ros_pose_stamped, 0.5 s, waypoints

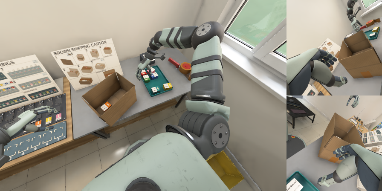R 480 -286 181, -28 1 -96, 10 100 -2, 74, tips 13 -4 104, 18 83 105, 3 82 105, -11 82 102. L 414 215 271, 6 -41 -91, -70 63 -34, 48, tips 12 -9 105, 17 -69 105, 4 -69 105, -10 -71 102. Base. Head -32 58. Camera 112 -37 662, 44 -28 -85, -54 -84 0
right_pose: {position: {x: 0.4800, y: -0.2857, z: 0.1813}, orientation: {x: -0.049, y: -0.989, z: 0.002, w: 0.140}}
right_gripper: {position: 0.0739}
right_thumb: {thumb_x: 0.0129, thumb_y: -0.0040, thumb_z: 0.1043}
right_index: {index_x: 0.0177, index_y: 0.0826, index_z: 0.1054}
right_middle: {middle_x: 0.0032, middle_y: 0.0825, middle_z: 0.1051}
right_ring: {ring_x: -0.0107, ring_y: 0.0825, ring_z: 0.1025}
left_pose: {position: {x: 0.4144, y: 0.2149, z: 0.2707}, orientation: {x: 0.374, y: -0.902, z: 0.207, w: 0.050}}
left_gripper: {position: 0.0482}
left_thumb: {thumb_x: 0.0121, thumb_y: -0.0086, thumb_z: 0.1047}
left_index: {index_x: 0.0175, index_y: -0.0695, index_z: 0.1052}
left_middle: {middle_x: 0.0036, middle_y: -0.0693, middle_z: 0.1051}
left_ring: {ring_x: -0.0102, ring_y: -0.0706, ring_z: 0.1017}
base: {forward: 0.0000, left: 0.0000, turn_left: 0.000}
head: {pan: -0.566, tilt: 1.020}

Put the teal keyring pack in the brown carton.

right_pose: {position: {x: 0.4218, y: -0.3626, z: 0.0742}, orientation: {x: -0.097, y: -0.978, z: -0.017, w: 0.183}}
right_gripper: {position: 0.0738}
right_thumb: {thumb_x: 0.0129, thumb_y: -0.0049, thumb_z: 0.1043}
right_index: {index_x: 0.0177, index_y: 0.0836, index_z: 0.1054}
right_middle: {middle_x: 0.0033, middle_y: 0.0836, middle_z: 0.1051}
right_ring: {ring_x: -0.0107, ring_y: 0.0841, ring_z: 0.1025}
left_pose: {position: {x: 0.4145, y: 0.2149, z: 0.2706}, orientation: {x: 0.375, y: -0.902, z: 0.207, w: 0.050}}
left_gripper: {position: 0.0485}
left_thumb: {thumb_x: 0.0122, thumb_y: -0.0084, thumb_z: 0.1047}
left_index: {index_x: 0.0175, index_y: -0.0696, index_z: 0.1052}
left_middle: {middle_x: 0.0036, middle_y: -0.0695, middle_z: 0.1051}
left_ring: {ring_x: -0.0102, ring_y: -0.0711, ring_z: 0.1017}
base: {forward: 0.0001, left: 0.0000, turn_left: 0.000}
